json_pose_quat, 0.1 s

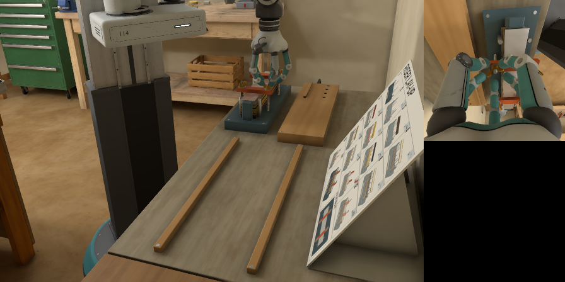R 361 323 103, 0 1 -100, -97 23 0, 37, tips 0 -27 145, 25 -8 145, 15 21 145, -15 21 145, -25 -8 145. Camera 1382 -328 491, -82 37 -44, 43 90 -5
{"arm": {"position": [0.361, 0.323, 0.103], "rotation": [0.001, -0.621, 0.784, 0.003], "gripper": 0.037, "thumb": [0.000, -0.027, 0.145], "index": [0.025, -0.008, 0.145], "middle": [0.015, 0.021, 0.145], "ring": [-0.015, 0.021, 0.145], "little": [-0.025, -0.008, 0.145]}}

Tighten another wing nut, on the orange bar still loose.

{"arm": {"position": [0.360, 0.324, 0.092], "rotation": [0.002, -0.612, 0.791, 0.005], "gripper": 0.033, "thumb": [0.000, -0.023, 0.144], "index": [0.020, -0.006, 0.143], "middle": [0.012, 0.016, 0.143], "ring": [-0.012, 0.017, 0.143], "little": [-0.019, -0.006, 0.143]}}
